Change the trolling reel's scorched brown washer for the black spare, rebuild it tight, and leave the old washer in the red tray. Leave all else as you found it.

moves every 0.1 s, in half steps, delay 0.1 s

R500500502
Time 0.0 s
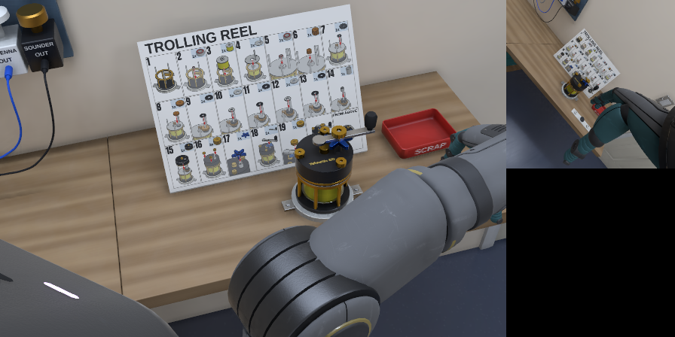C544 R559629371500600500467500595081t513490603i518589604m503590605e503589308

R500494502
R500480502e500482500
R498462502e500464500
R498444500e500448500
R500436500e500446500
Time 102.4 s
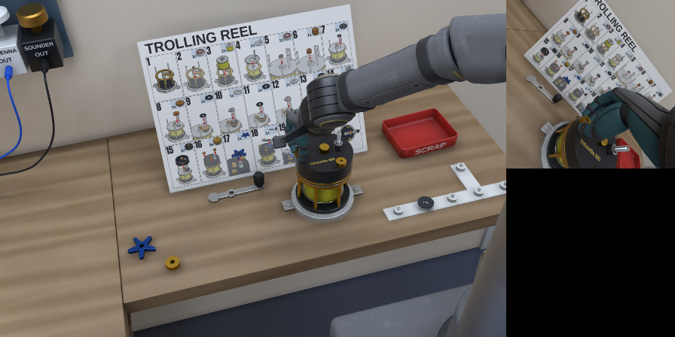C544 R511673436502600499457502590010t514529604i520551605m505552605e579584375

R501496504501378504500
R499496504501376504500
R499496504499372504500
R498498502498370502500e517668574
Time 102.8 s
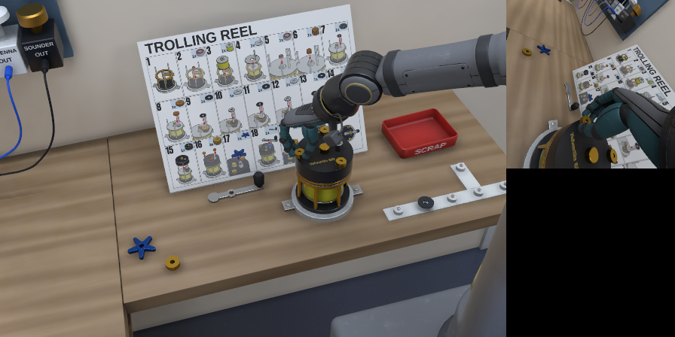C544 R511672436502600501409501540011t514528604i520551605m505551605e601610389

R498498500496368503500
R500500500496368501500t498515495
R500500498496368501500
R500500498498368500500e382544548
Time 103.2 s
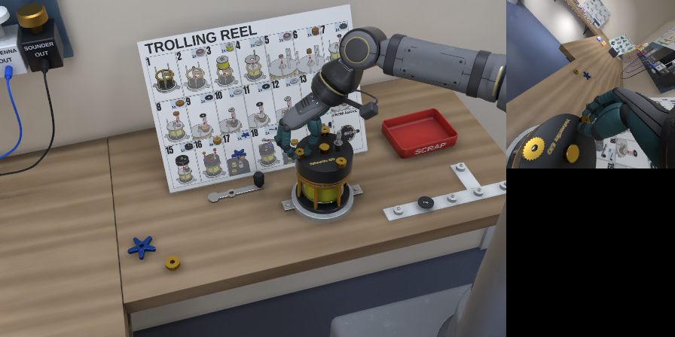C544 R511672437501600501406501466011t515528604i520552605m506551605e593628400

R498498498498374500500
R498498498496408499500
R500498498496456499500t498511497i499495499m499495498
R500500498498528498500t499504499i500498500m500498500
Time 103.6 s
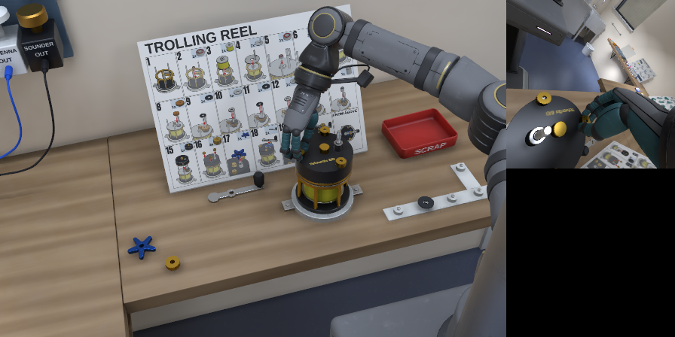C544 R511672437499600501445500416011t514528604i520552605m506551605e577631404

R500500498500586498500t500499500i500501500m500501500
R502500498500624498500t500499500m501502500e620480466
R502500498498638500500t500499500i500502500
R502498498498642502500t501498500i500503500m500503500
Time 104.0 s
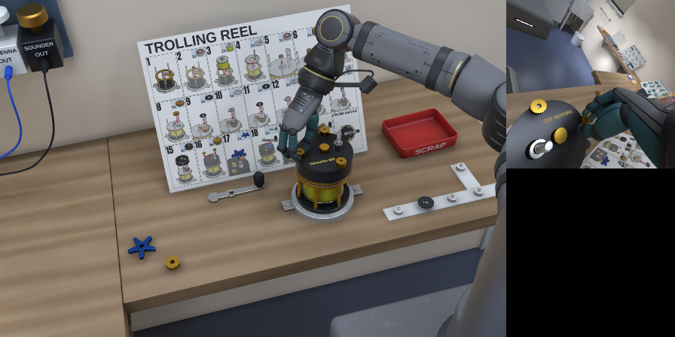C544 R511673437501600501414502449015t514526605i520553605m506553605e593628400

R500498498499642504500t501497500i500504500m500503500e577406434
R500500498499642504500i500502500
R500500498499638504500t500497500e474332421
R500502498498634502500t499498500m500501500
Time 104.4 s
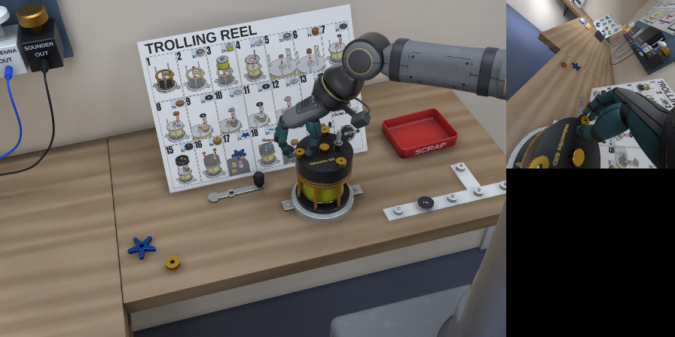C544 R511672437501600500404501529020t514523605i521557605m506556605e600608388

R499504496500628500500
R500500498500626500500t499500500
R502496502502630502500
R501494506505636503500
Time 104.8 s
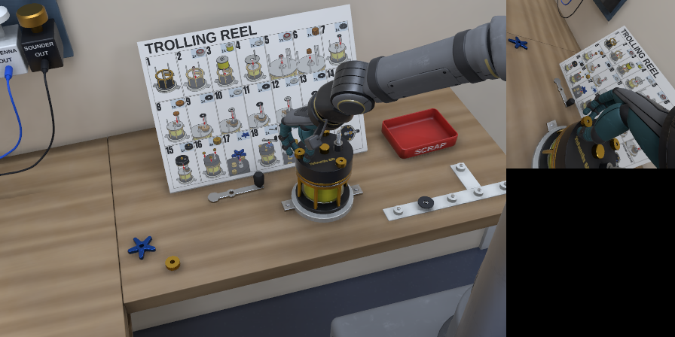C544 R511673436502600498442502581021t511523605i521556605m506556605e582586377

R501494506506640501500m499501501
R499494506504642499500t501499500
R500496502502644498500e428546559
R500500500500644498500
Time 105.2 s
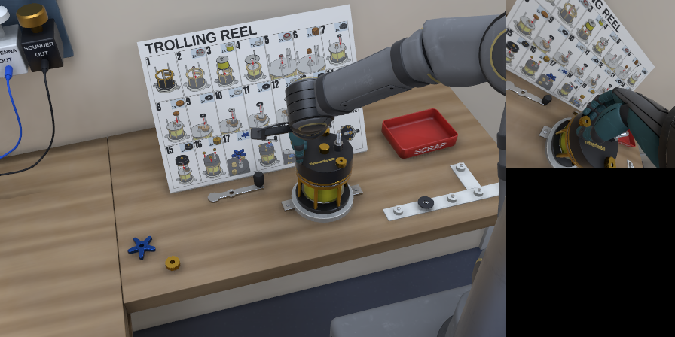C544 R511672437499600499517501599022t513522605i521556605m505557606e565582374

R502500498499644496500
R500502498499644496500t499506500i499495500m501494500
R499500496497644496500e429586555
R499502496497618496500t500506500i500495500m500494500
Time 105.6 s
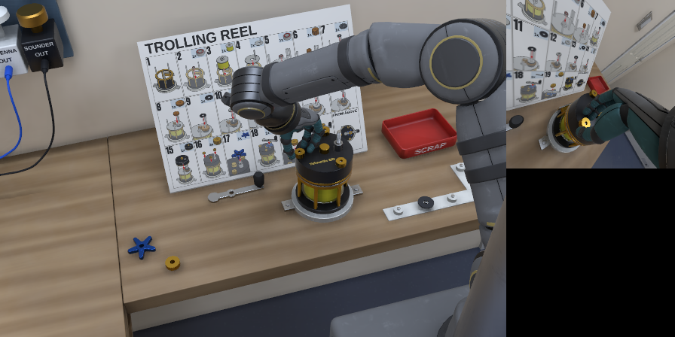C544 R511672437499600500585501553021t513522605i520556605m505556606e553593384

R502502498498572498500t500502499i500498500m500499499
R502502498500530498500t501506498i500498499m499496498
Rt502512496i499496498m500494497
Rt501511497
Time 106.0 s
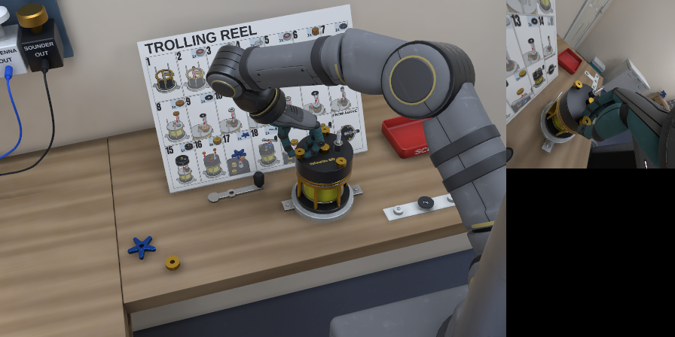C544 R511672437500600500600500504013t512526605i520551605m505552605e546602390

R502498500i499496499
hold
hold
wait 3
R502498500500458500500
